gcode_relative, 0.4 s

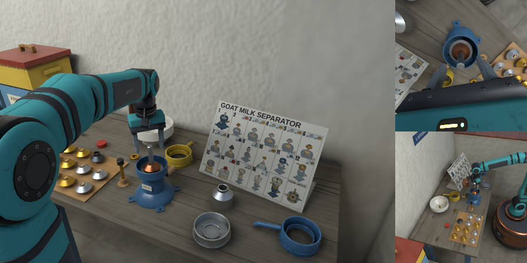R 560 142 204, 0 0 -100, -71 71 0, 70. Camera -103 -331 724, 79 35 -50, 41 -91 0

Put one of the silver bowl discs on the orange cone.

G91 G1 X-2.0 Y67.7 Z3.1 A0.0 B0.0 C0.0 S74.4
